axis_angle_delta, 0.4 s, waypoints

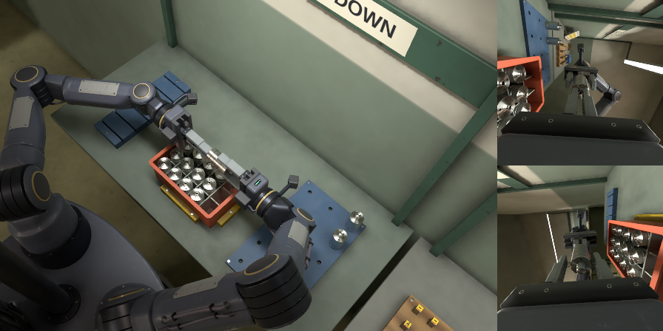R 437 -70 199, 0 100 0, 0 0 -100, 50. L 436 -13 197, 0 -100 0, 0 0 100, 9. Base. Camera 79 -458 1138, 37 32 -87, 69 -72 3

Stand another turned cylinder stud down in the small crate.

right position: 0.7 -4.3 -0.6; rotation: -1.00 0.02 -0.01 5.9
left position: 0.2 0.5 -0.2; rotation: 1.00 0.01 0.00 7.6; gripper: 0.0
base: 0.0 0.0 0.0
